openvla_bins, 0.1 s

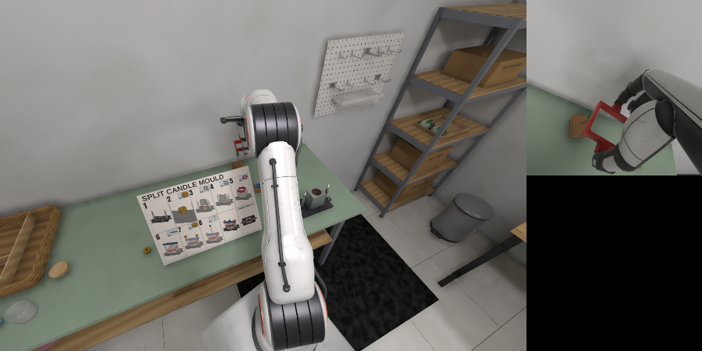R -100 -162 1051, -3 72 70, -24 -68 69, 68, tips 22 7 177, 22 127 178, 9 64 89, -14 61 80, -31 59 72. Base. Head -36 45. Camera 842, 1 -71 -70

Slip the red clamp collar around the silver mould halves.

139 125 126 127 142 142 98 128 128 128 128 128 128 128 128 128 128 128 128 128 128 128 128 128 128 128 128
